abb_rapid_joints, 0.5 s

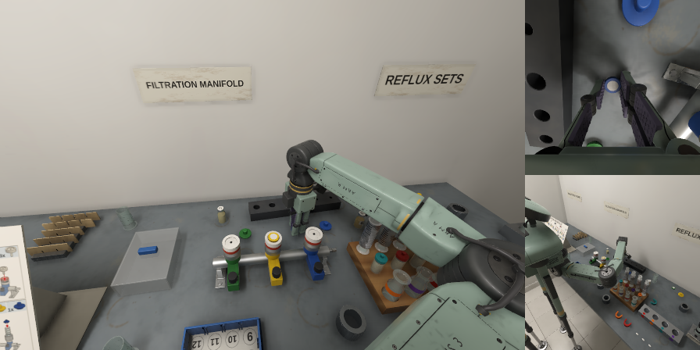R joints 73 98 -82 108 -80 95 108, 673 -147 871, 0 0 -100, -95 -30 0, 24. Torso joints 604. Base. Camera 244 -7 1353, 83 -7 -55, -8 -100 0
MoveAbsJ [73.1,98.3,-82.0,108.1,-79.5,94.9,108.5], vmax, fine, tool0;
g_MoveTo 23.9;
Set_torso [604.2];
Set_base [0.0,0.0,0.0];

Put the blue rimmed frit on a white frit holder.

MoveAbsJ [73.1,99.5,-80.6,107.5,-78.0,95.9,108.3], vmax, fine, tool0;
g_MoveTo 18.5;
Set_base [0.0,-0.2,0.0];
